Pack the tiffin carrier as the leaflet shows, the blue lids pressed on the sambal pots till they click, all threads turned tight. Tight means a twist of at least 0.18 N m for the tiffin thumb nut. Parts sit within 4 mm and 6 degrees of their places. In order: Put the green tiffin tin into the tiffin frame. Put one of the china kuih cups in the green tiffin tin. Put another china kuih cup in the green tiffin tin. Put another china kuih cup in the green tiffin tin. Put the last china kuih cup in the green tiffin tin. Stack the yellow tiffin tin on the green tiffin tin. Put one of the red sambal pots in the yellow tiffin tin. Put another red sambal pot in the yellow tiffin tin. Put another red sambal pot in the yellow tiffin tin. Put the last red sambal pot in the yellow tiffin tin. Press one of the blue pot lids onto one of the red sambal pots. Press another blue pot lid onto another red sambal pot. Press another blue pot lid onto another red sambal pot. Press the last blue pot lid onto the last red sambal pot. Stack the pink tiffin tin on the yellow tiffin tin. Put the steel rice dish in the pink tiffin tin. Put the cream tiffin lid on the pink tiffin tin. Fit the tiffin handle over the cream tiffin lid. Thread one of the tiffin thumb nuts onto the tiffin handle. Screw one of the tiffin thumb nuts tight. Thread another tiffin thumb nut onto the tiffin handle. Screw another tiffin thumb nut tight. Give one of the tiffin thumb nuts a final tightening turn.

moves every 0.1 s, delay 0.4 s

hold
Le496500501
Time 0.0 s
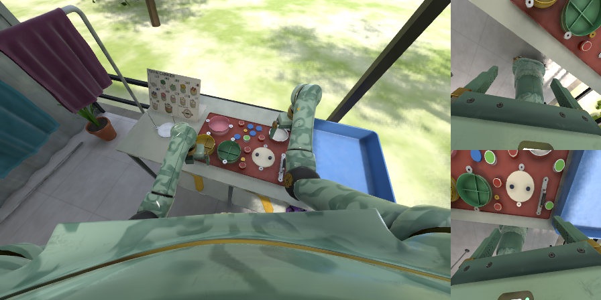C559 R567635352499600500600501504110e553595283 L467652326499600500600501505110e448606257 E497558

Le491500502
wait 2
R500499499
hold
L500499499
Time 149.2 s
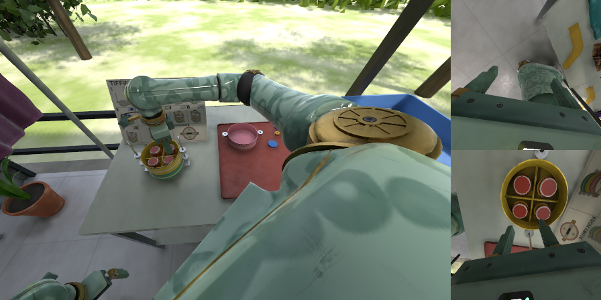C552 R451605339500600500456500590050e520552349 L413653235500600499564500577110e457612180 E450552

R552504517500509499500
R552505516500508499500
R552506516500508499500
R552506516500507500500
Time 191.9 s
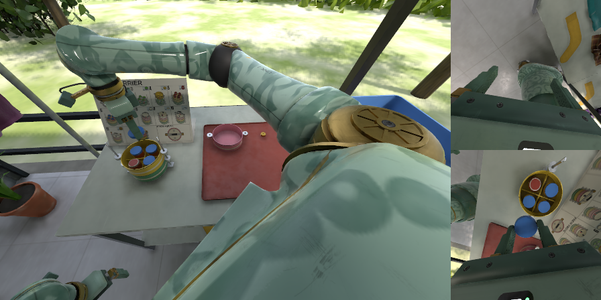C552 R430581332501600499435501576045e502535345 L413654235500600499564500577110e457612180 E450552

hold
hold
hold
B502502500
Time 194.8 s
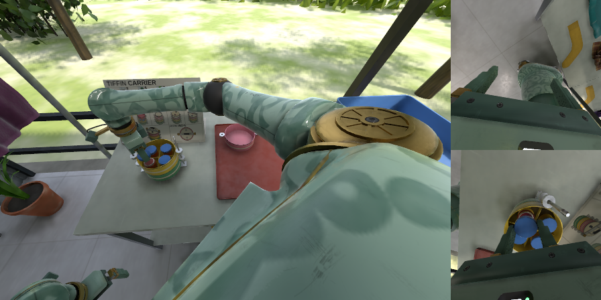C552 R426612331501600499435501576045e498554339 L413654235500600499564500577110e457612180 E450552

R500504500
R500505500
R500506500
R501506500
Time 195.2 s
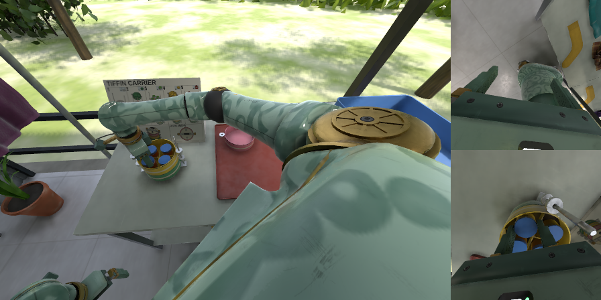C552 R426619331500600499435501576045e498558337 L413654235500600499564500577110e457612180 E450552

R501508500
R500511500
R500513500
R501515500
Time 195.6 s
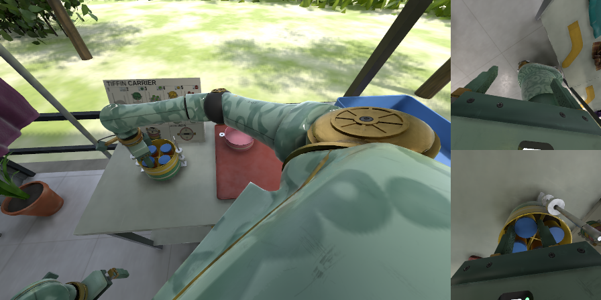C552 R426621331500600499435501576045e498559337 L413654235500600499564500577110e457612180 E450552

R500514500
hold
R501512500
hold
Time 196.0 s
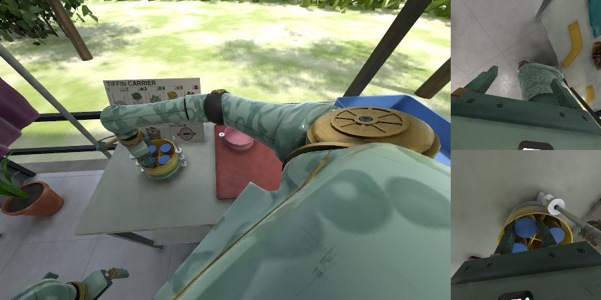C552 R425621332500600499435501576045e497559337 L412654235500600499564500577110e456612181 E450552

R501510500
R501506500
R501501500500500499510
R501500500500500499505
R500497500
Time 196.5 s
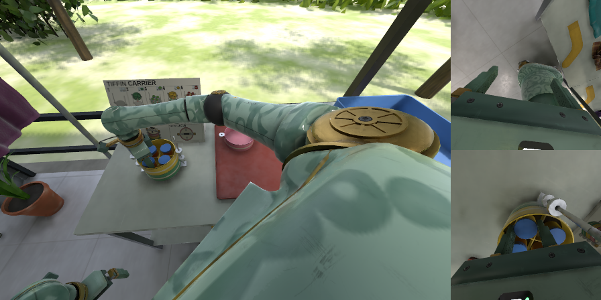C552 R425622332500600499435501576045e497560337 L413654235500600499564500577110e457612181 E450552

R500485500
R503474501500501500500
R514468505500505500500
R526468510500510500500
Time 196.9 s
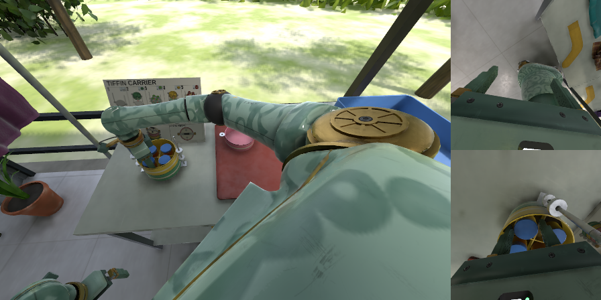C552 R426622331501600499435501576050e498560337 L413654235500600499564500577110e457612180 E450552

R538475515499513500500
R547483517499513500500
R552491518499511500500
R554497518500509500469
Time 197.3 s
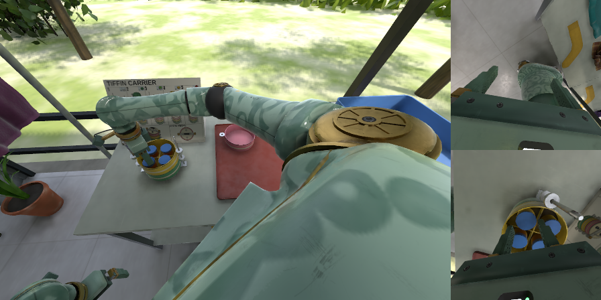C552 R428613332501600499437501578050e501555340 L413654235500600499564500577110e457612180 E450552

R555501518500508499500
R556503517499507499500
R556504517499506499500
R555505517500505500500
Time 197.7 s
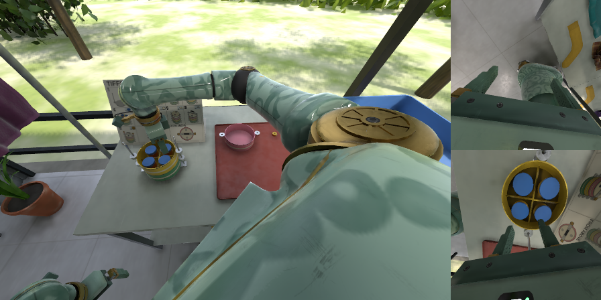C552 R446605339499600499452501588050e519550350 L413654235500600499564500577110e457612180 E450552

R554506517500505499500
R554507517499506499500
R554508517499507499500
R553509517500507500500
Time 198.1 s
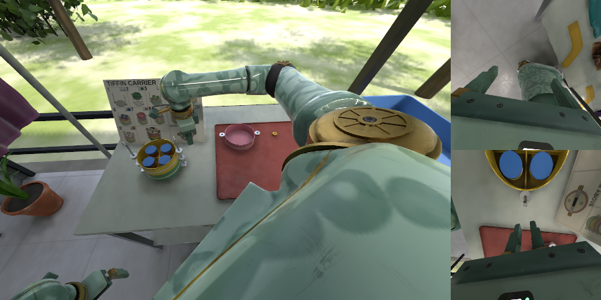C552 R470606347499600499461501592019e543548353 L413654235500600499564500577110e457612180 E450552

R553512517500508500500
R550516515500510500500
R543521513500512500500
R534525510500513500500
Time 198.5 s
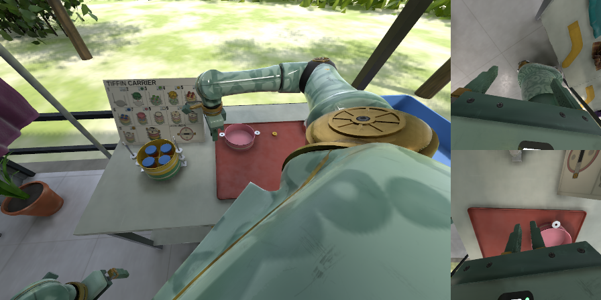C552 R493609354500600498470501595019e565545350 L413654235500600499564500577110e457612180 E450552

R522526506500510499500
R512522503500506499500
R504512501
R501504500
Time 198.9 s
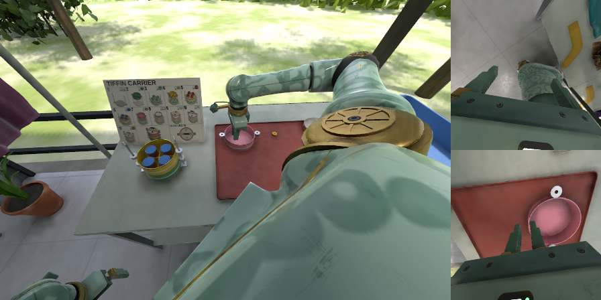C552 R514616361499600499484501599019e581539343 L413654235500600499564500577110e457612180 E450552

hold
hold
R500506498
R499513496
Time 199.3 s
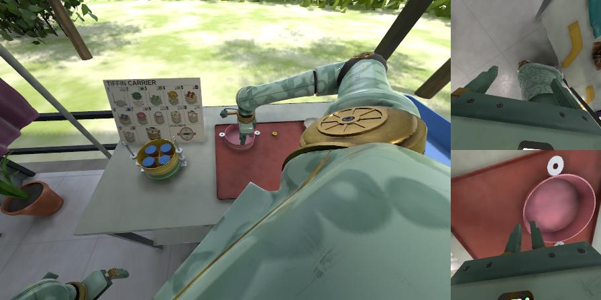C552 R520625363500600498495502600019e583540342 L413654235500600499564500577110e457612180 E450552

R499516497
R500515499
R501514500
R501512500
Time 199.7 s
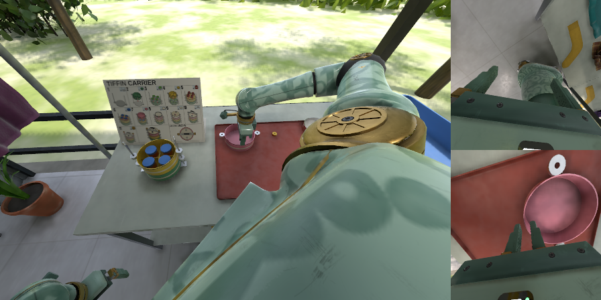C552 R520627362500600499494501600019e583540342 L413654235500600499564500577110e457612180 E450552

R500507500
hold
hold
R500499499501500500481
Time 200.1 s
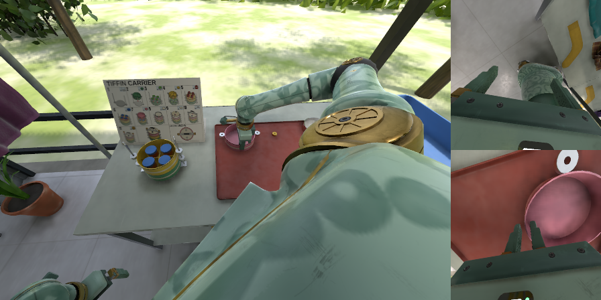C552 R520634362500600498494502600019e581543343 L413654235500600499564500577110e457612180 E450552

hold
hold
hold
hold
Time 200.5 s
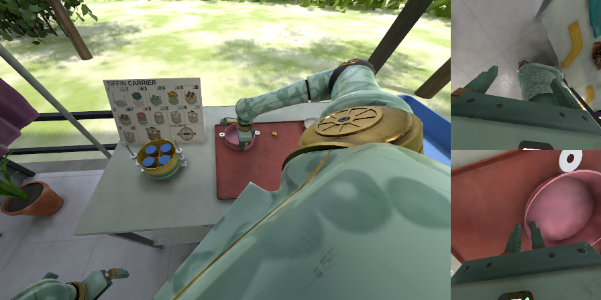C552 R520635362500600499495501600019e580543343 L413654235500600499564500577110e457612180 E450552

hold
R500488501
R499476500
R493469496
R485468492500499500500
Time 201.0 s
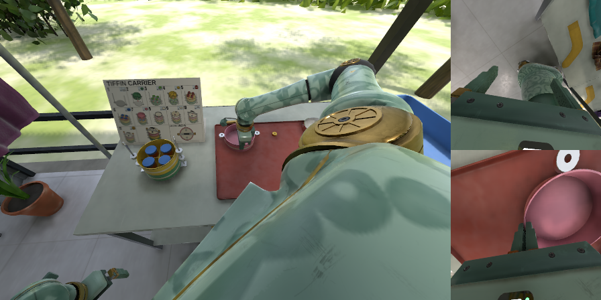C552 R520635361500600499495501600003e580543343 L413654235500600499564500577110e457612180 E450552

R475464489
R467463485
R463463482
R462464482
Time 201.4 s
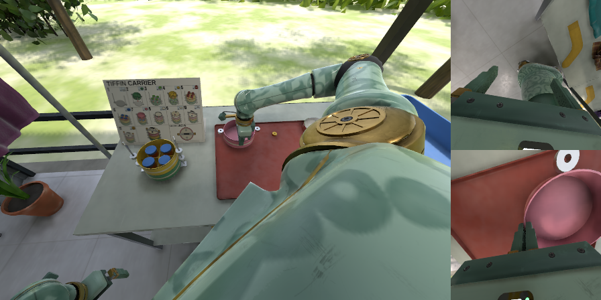C552 R518625361500600499494501600003e582541342 L413654235500600499564500577110e457612180 E450552

R462465482500499501500e471501513
R461466482e467500513
R461467482e463498513
R460468481e458496512
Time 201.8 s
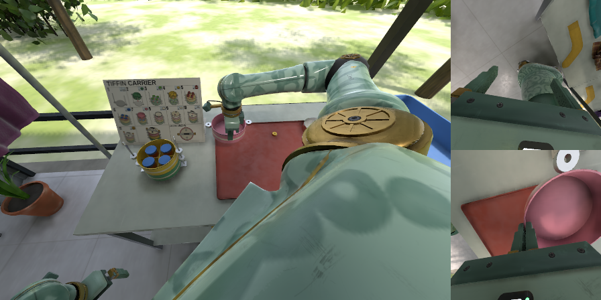C552 R504609354500600499494501600003e577542345 L413654235500600499564500577110e457612180 E450552

R459469480500499500500e455493510
R459470480e454490508
R458473480500499501500
R456475479
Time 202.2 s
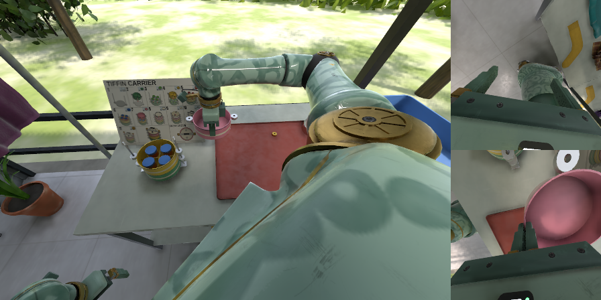C552 R487595347500600499493501600003e562542351 L413654235500600499564500577110e457612180 E450552

R454480477501498501500
R453486476
R452493476500498500500
R453499477
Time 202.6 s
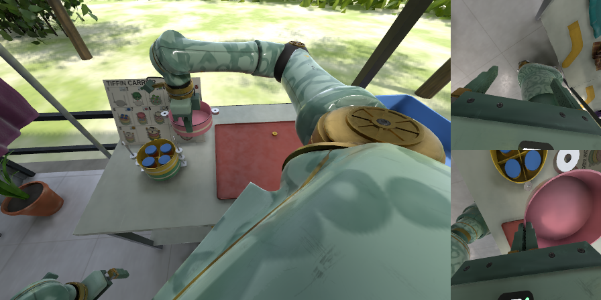C552 R470583338500600498492502600003e543538354 L413654235500600499564500577110e457612180 E450552

R457508479500498501500
R464515483
R477519489501498501500
R488519495
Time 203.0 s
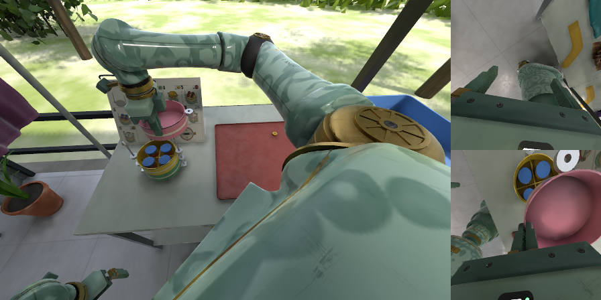C552 R449578328501600498489502599003e520533352 L413654235500600499564500577110e457612180 E450552

R496512499
R500504500
hold
hold
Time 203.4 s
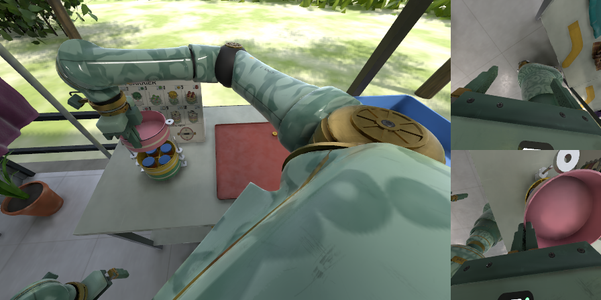C552 R436585322500600498486502599003e505536346 L413654235500600499564500577110e457612180 E450552

R500510500e500511499
R499520501
R500521501
R500515500501500500500
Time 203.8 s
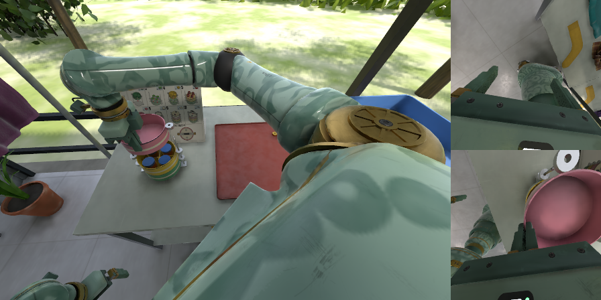C552 R435587322500600498486501599003e504538345 L413654235500600499564500577110e457612180 E450552

R500510500
R500508500
R500507500
R501505500
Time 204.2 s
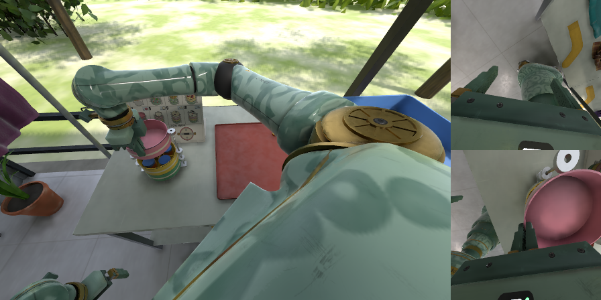C552 R435594322500600498486502599003e504544345 L413654235500600499564500577110e457612180 E450552

R501505500
R501505500
hold
hold
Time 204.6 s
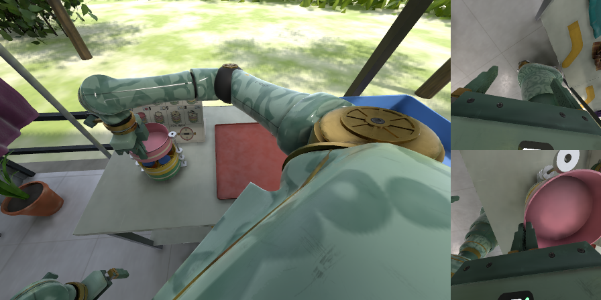C552 R435598322500600499486501599003e504547344 L413654235500600499564500577110e457612180 E450552

hold
hold
hold
R500502500
